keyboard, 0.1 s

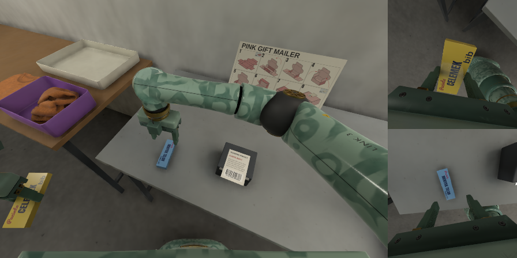R -95 428 296, 1 100 0, 96 -1 -29, 66. L -463 455 116, 0 100 0, 100 0 0, 56. Base. Head 0 52. Camera 1357, 0 79 62, 100 0 0

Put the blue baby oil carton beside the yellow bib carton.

L> x10 B 0 2 0.7
